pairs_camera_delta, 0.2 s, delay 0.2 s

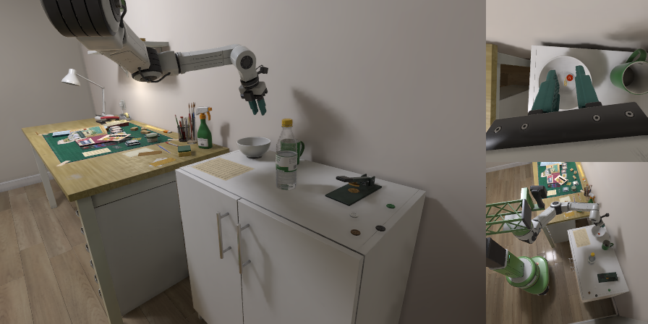R 67 -208 1093, 29 68 67, 84 16 -52, 27. Camera 370, -4 -94 -34

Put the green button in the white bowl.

position x=+54 y=+19 z=-55 rotation rx=+4.5 ry=+0.5 rz=-3.2 grip=+13
